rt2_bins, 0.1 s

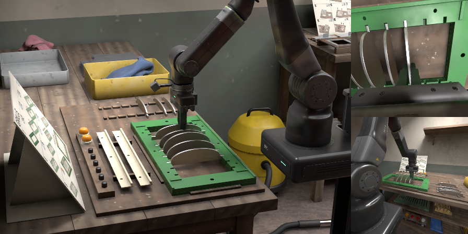R 462 -83 922, 0 0 -100, 0 -100 0, 5. Base. Camera 968 1551 1625, -26 -89 -36, -96 28 0

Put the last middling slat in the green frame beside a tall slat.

0 128 128 126 128 128 128 254 128 128 128
